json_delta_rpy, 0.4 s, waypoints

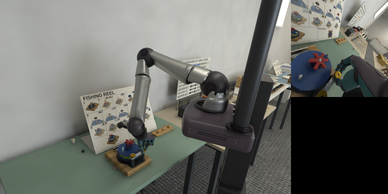R 351 49 104, -1 -5 -100, -4 -100 5, 16, tips 11 31 124, 25 61 125, 7 62 125, -10 43 56, -22 42 51. Base. Camera 17 857 732, 36 -86 -35, -91 -41 6

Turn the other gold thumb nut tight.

{"arm": {"position": {"x": -0.3, "y": -0.8, "z": 0.5}, "rotation": {"roll": 0.2, "pitch": -0.4, "yaw": -2.5}, "grip": 0.01, "thumb": {"thumb_x": 11.6, "thumb_y": 33.0, "thumb_z": -14.5}, "index": {"index_x": -3.3, "index_y": -16.3, "index_z": -7.0}, "middle": {"middle_x": -1.4, "middle_y": -15.1, "middle_z": -7.1}, "ring": {"ring_x": -0.1, "ring_y": 0.2, "ring_z": -0.2}, "little": {"little_x": 0.4, "little_y": 0.0, "little_z": -0.1}}, "base": {"forward": -0.2, "left": 0.2, "turn_left": 0.0}}
